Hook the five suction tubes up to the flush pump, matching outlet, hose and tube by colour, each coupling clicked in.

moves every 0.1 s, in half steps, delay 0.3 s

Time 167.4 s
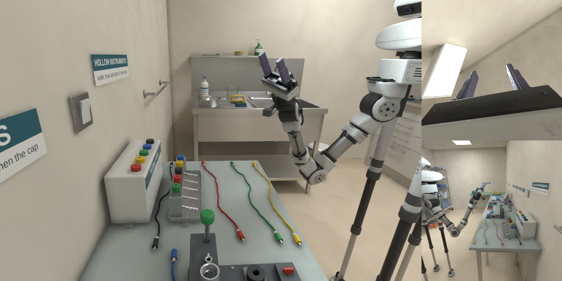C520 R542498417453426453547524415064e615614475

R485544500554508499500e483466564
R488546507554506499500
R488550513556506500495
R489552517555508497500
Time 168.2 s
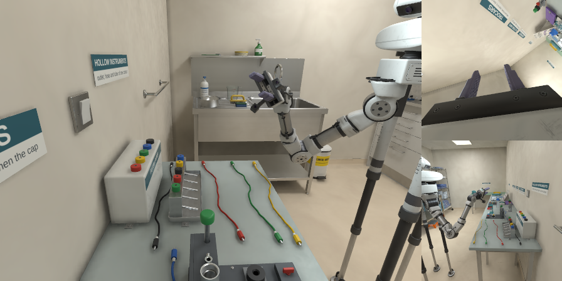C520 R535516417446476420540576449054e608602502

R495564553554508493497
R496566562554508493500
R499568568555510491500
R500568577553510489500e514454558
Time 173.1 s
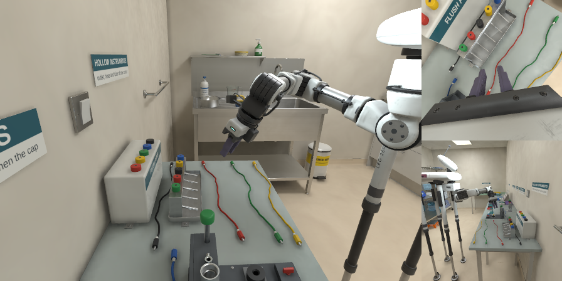C520 R514568413463588530563500578026e586521470

hold
hold
hold
R490510493495512494503
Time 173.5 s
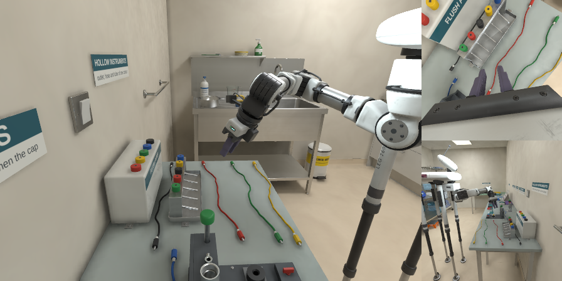C520 R514568413463588530563500578026e586521471

R476522482491522489506
R468530476487530488500e449506466
R466530473485532487509e454490464
R466528475485532487500e455492462
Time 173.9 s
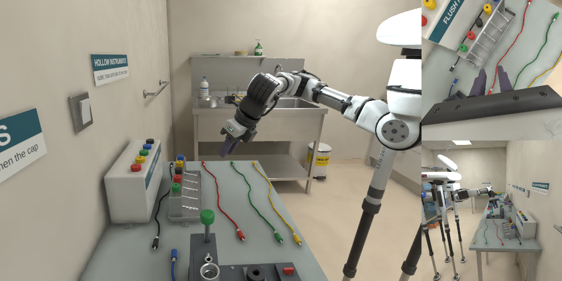C520 R512569412467589530567500574026e584521470

R466528473483532489503
R466532473482534491500
R464530473482534491500
R464528473481532492500
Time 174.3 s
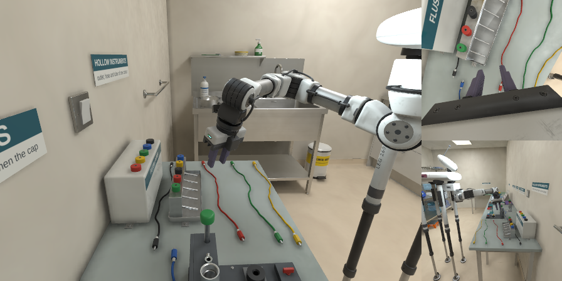C520 R506575407480594528580500559035e574521462

R464528473481532492503
R462530472481532494500
R462530472480532496500
R462528472480532496500
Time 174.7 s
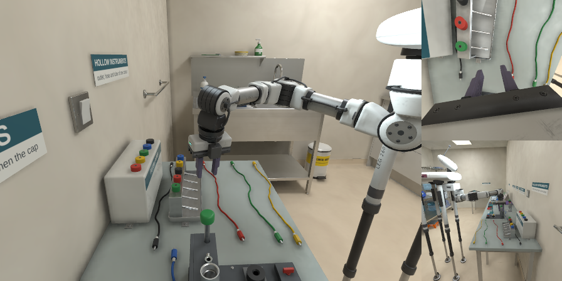C520 R498582401494598517593500536041e566527456

R460526472480534498500
R461528470479534500500
R460528472479532500500
R458528471479532500500
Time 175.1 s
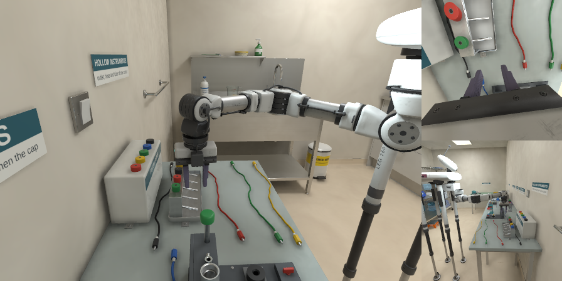C520 R490588395500600504599499513041e561533451

R458528471480534503500
R458528471480534504500
R458528473479532506500
R458528473479532506500
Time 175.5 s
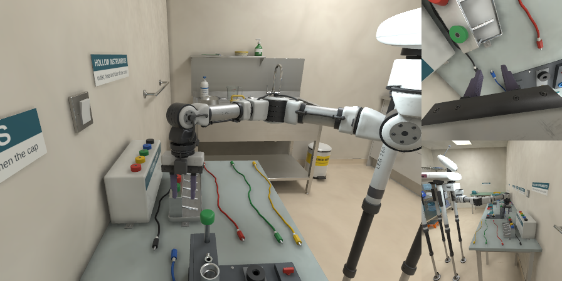C520 R482594389500599489599499489041e557540446

R458530473481534507500
R459532475483534509500
R459530475483532509500
R463528479483530509500
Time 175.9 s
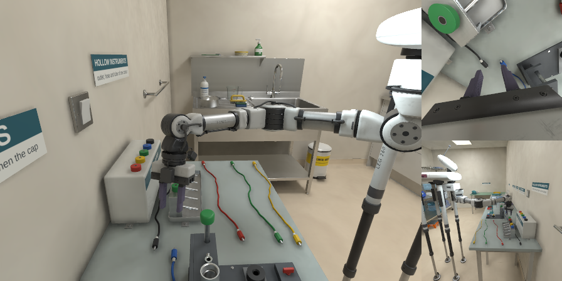C520 R473600383492597476594499466041e556546444

R466524482486526511500
R480516490492516506500
R493506496497506503500
hold
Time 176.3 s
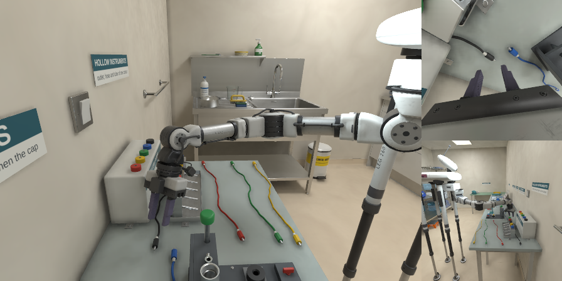C520 R465606378480592468584499445041e556553442

R500500500
R500504500
R501524498498494501500
R501548496498488501500
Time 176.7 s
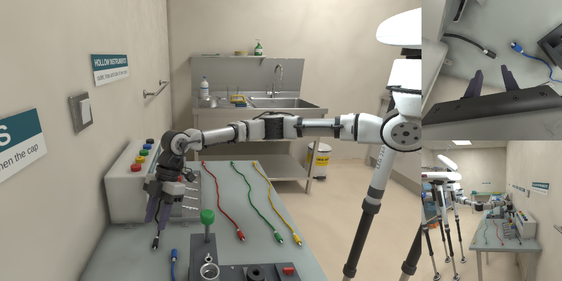C520 R464607377476591466581500441041e556555442

R502558499498488501500
R503554497498490501500
R500544500
R500534500
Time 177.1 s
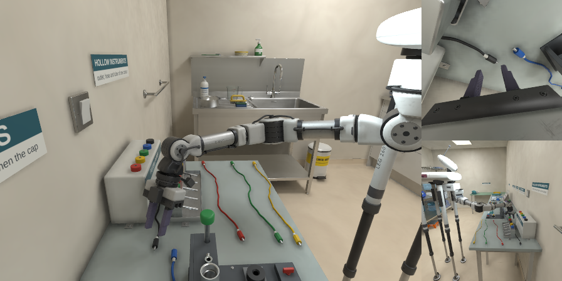C520 R464612377477591465583500445041e556558442

R500518500
hold
hold
R500500500500500500460
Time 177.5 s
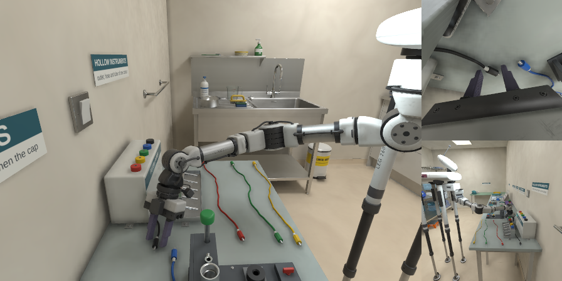C520 R464622376478590463586500448041e557563441

hold
hold
hold
hold
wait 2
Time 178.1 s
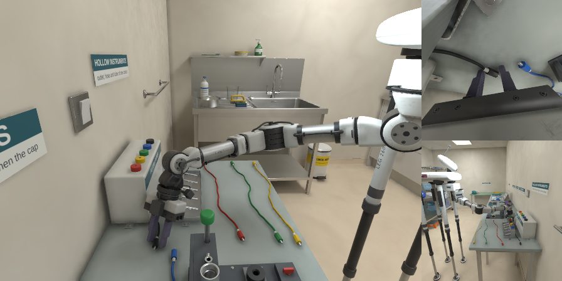C520 R464622376478590463586500448034e557563440

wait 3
R504464501502496499500
R507426504505492497500
R508398507509490497500
R510392507510490495500
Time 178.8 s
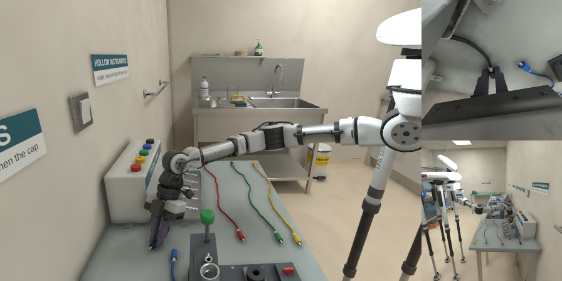C520 R464622376478590462586500448015e557563441

R511388512511488493500e487438494
R512390522512484493500
R515398540515478492500
R518406558519474493500
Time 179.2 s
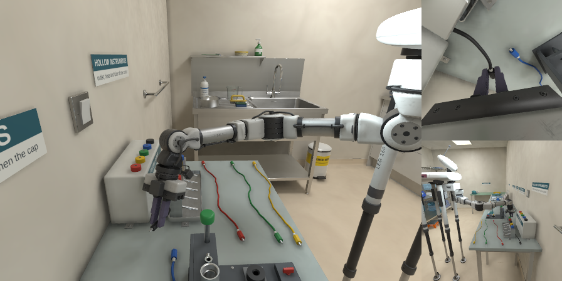C520 R466604378482592466589500454015e555553442

R518420572521472494500
R517430582521470494500
R518436587523468494500
R518436589524468497500
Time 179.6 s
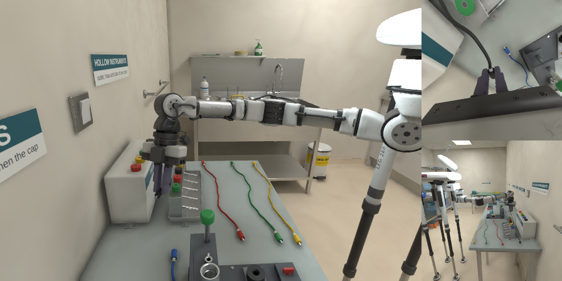C520 R468583385491596474594500467015e554539441

R518436587524468497500
R516434586523468499500
R516434588523468500500
R516434588523468500500
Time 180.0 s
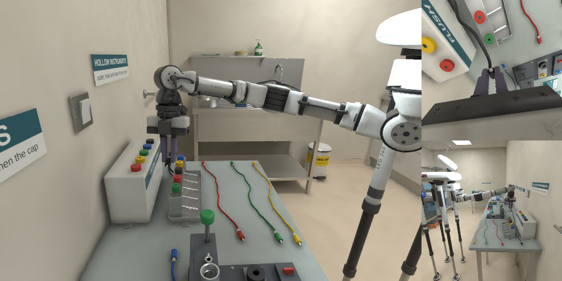C520 R471570401498599486599500486015e556528442

R514434587522468502500
R514434587524468505500
R514434587523468507500
R514434587523468507500
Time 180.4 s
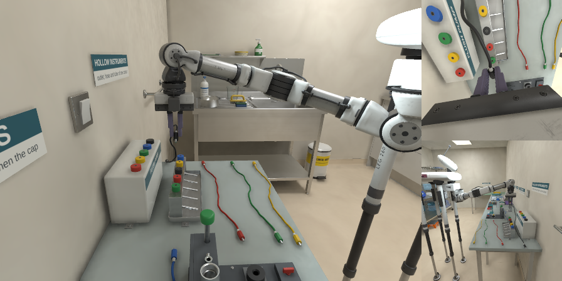C520 R475556419500600502600500509015e559518444

R512432585521468508500
R511432584521468508500
R512432585520468510500
R517434584521468513500
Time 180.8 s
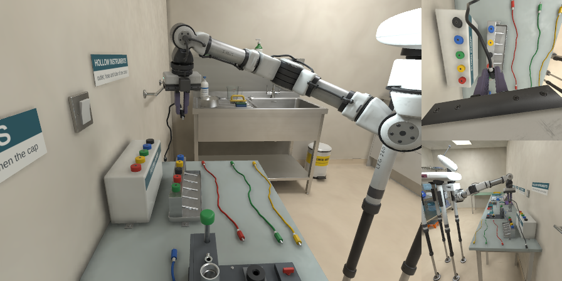C520 R477542437494598518595500532015e566510449

R531434580521468514500
R550438571519470514500
R573448557515476513500e600490563
R593462540511482512500
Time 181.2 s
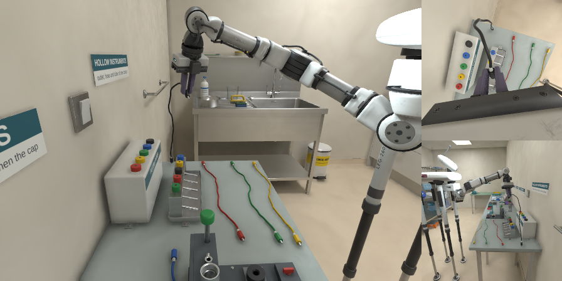C520 R480526457480593530583500556015e576503455

R604478522508488509500e608514559
R610490508507494506500e597528552
R611498497505498504500e594528542
R613502492503502503500e598512529
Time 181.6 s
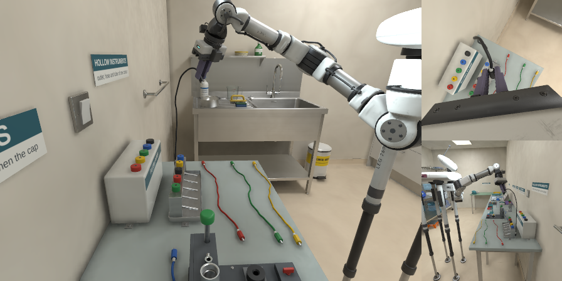C520 R494516470465587535572500570015e596500468

R614504488e605502518
R615506486501502502500
R615508486
R614508488502502501500
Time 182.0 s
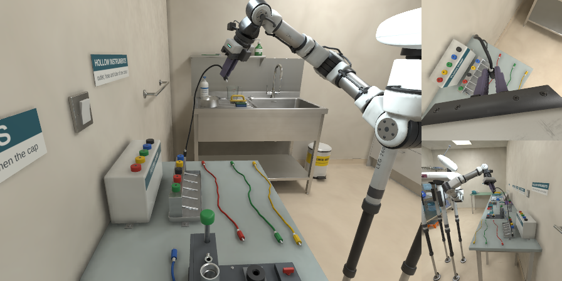C520 R517514470460583538569500572015e617504477

R614506488502504501500
R614506488501504502500e582546505
R612508487501502502500
R602516486501500502500
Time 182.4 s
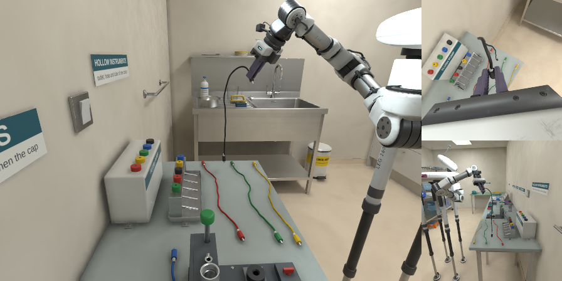C520 R540515468459582540570500572015e638507479

R552534480505492506500e558542494
R491556472508484509500e524540503
R439566474509480511500e496524507
R411564476507478511500e469516514
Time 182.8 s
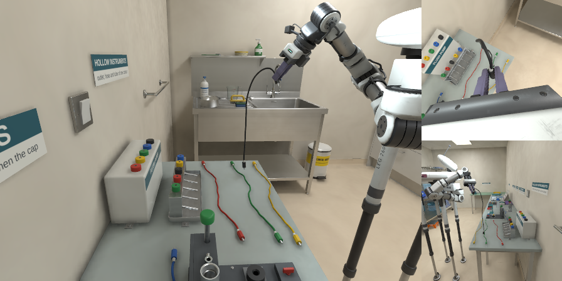C520 R561516466458580542570500571015e656516479

R403560476507478511500
R400560477507480512500
R400560477507480512500
R400560477505478512500
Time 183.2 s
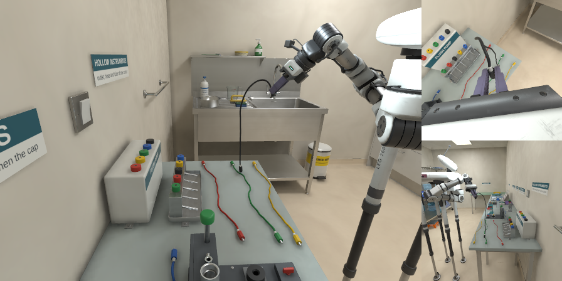C520 R555529460447574541560500580015e657521481

R402560477505478512500
R400560477504480514500
R400558477504480514500
R400560477504480514500
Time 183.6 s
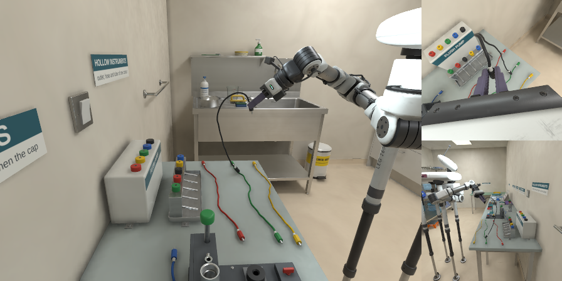C520 R535541455436568535548500588015e644527484

R400560477504480514500
R401560475504480514500
R403560476504480514500
R402560477502480513500e443556489
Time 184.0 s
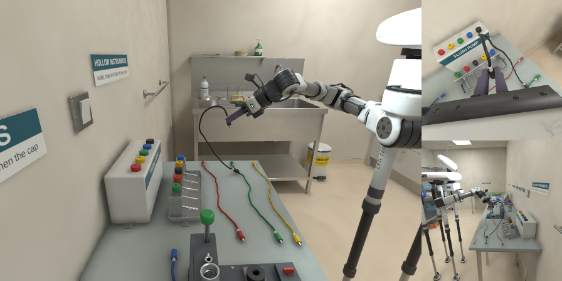C520 R515554450425561527535500594015e631537486

R404560480502480513500e446554486
R409558482500482513500e450550485
R419552486501484511500
R428544496502488509500
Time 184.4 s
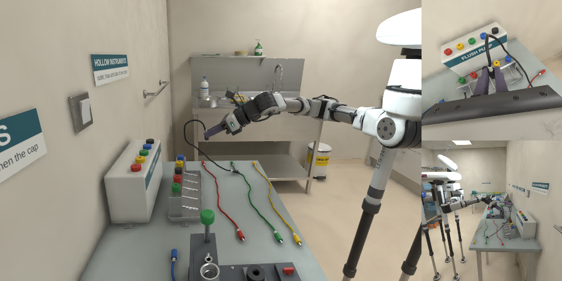C520 R495566445417553517520500598015e618549485

R437540500500490506500
R448534501499492504500
R468522501
hold
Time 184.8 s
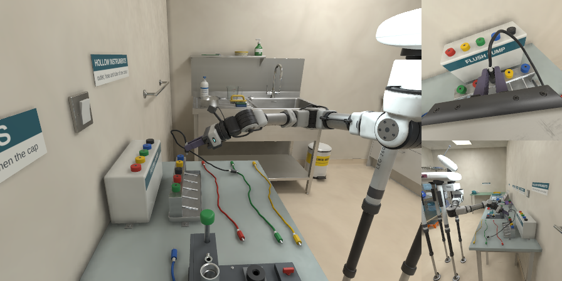C520 R478577442412546508509500600015e609558482

R500500500499500502500
hold
hold
hold
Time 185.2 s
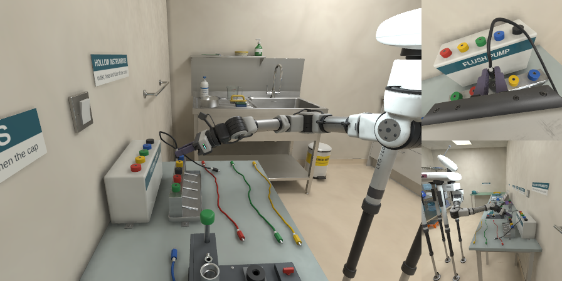C520 R471582442411545504505500600015e605561480

hold
R502512494502500499500
R503522488e497506497
R503526488502500499500
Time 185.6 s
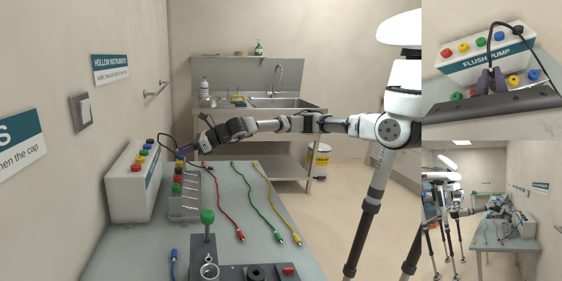C520 R471582441410544504505501600015e605561480

R502522492
R501522496
R501520498
R500522500
